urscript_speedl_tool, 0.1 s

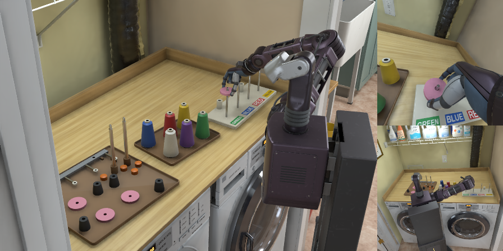R 148 915 1774, -34 93 -15, -44 -1 90, 35, tips 13 5 105, 12 69 105, 5 38 53, -8 35 47, -18 35 43. Base. Camera 1054, 0 52 85, 100 0 0

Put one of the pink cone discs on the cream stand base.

speedl(in_tool([-0.052, 0.005, 0.131, 0.00, 0.00, 0.00]), a=5)
rq_move(192)
set_thumb([0.000, 0.000, 0.000])
set_index([0.000, 0.000, 0.000])
set_middle([0.000, 0.000, 0.000])
set_ring([0.000, 0.000, 0.000])
set_little([0.000, 0.000, 0.000])
set_base([0.000, 0.000, 0.00])
